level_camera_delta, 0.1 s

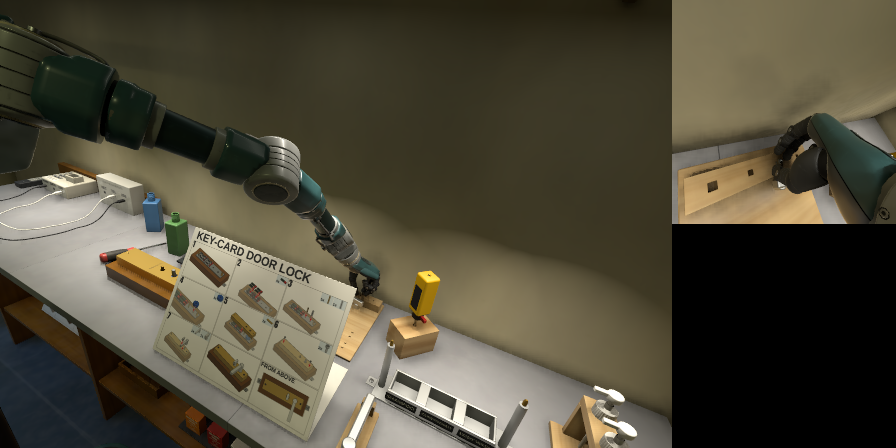R 144 590 799, 1 100 0, 95 -1 32, 12, tips 15 34 124, 24 60 125, 6 61 125, -9 41 66, -21 39 59. Base. Camera 637, 5 42 90, 99 -11 0

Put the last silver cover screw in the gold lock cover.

R500500500500500500499t500501500i500499500m500499500r500500500l500500500 B500500500
